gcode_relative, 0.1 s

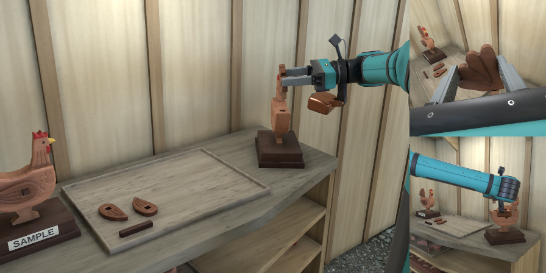R 579 14 264, 33 94 -11, 94 -32 8, 59. Camera -454 515 565, 89 -24 -38, -26 -96 -1

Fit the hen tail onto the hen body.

G91 G1 X0.9 Y-1.5 Z-8.6 A1.1 B0.1 C-0.1 S48.9
